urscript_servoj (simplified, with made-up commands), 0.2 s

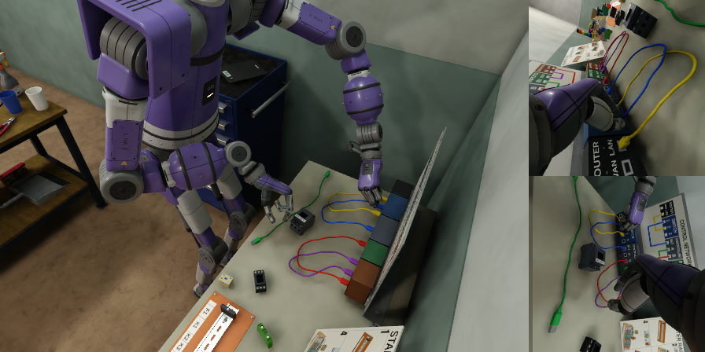R joints 5 22 -50 119 -38 -64 10, 307 -62 784, 38 -43 -82, 76 65 0, 10, tips 15 29 124, 15 64 125, 6 43 74, -10 40 66. L joints 82 40 -124 66 37 20 -11, 520 196 733, 57 -2 -82, 0 100 -3, 0, tips 17 -37 125, 17 -56 126, 6 -44 71, -10 -41 64. Torso joints 488. Base. Camera 562 -591 1526, -36 62 -70, 85 52 2
right: servoj([0.0869, 0.3801, -0.8796, 2.0728, -0.6550, -1.1107, 0.1669])
right: rq_move(229)
right: set_thumb([0.015, 0.029, 0.124])
right: set_index([0.015, 0.064, 0.125])
right: set_middle([0.006, 0.043, 0.074])
right: set_ring([-0.010, 0.040, 0.066])
left: servoj([1.4354, 0.6989, -2.1594, 1.1587, 0.6442, 0.3436, -0.1991])
left: rq_move(255)
left: set_thumb([0.017, -0.037, 0.125])
left: set_index([0.017, -0.056, 0.126])
left: set_middle([0.006, -0.044, 0.071])
left: set_ring([-0.010, -0.041, 0.064])
set_torso([0.488])
set_base([0.000, 0.000, 0.0000])

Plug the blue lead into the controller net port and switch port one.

right: servoj([0.0483, 0.2977, -0.8634, 2.0385, -0.7726, -1.1930, 0.2577])
right: set_index([0.015, 0.065, 0.125])
right: set_ring([-0.010, 0.040, 0.065])
left: servoj([1.4510, 0.7416, -2.1452, 1.2339, 0.6419, 0.3059, -0.2192])
left: rq_move(251)
left: set_thumb([0.016, -0.035, 0.125])
left: set_index([0.017, -0.059, 0.126])
left: set_ring([-0.010, -0.041, 0.063])
set_base([0.000, 0.000, -0.0002])
